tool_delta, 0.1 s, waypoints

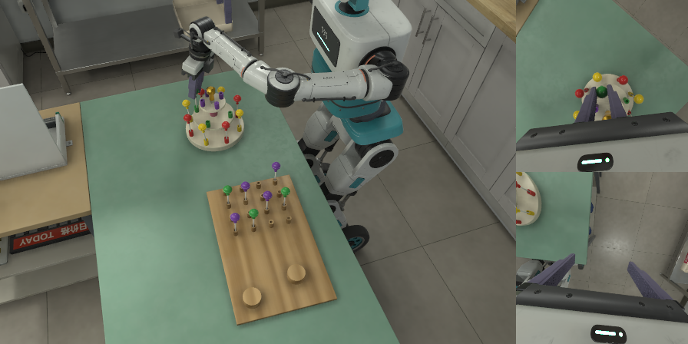R -131 916 1494, 0 100 0, -29 0 96, 128. L -214 982 1109, -21 97 8, 41 1 91, 25. Base. Camera 1148, 0 79 62, 100 0 0

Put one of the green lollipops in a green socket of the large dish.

R500499500 L500500500501499500515
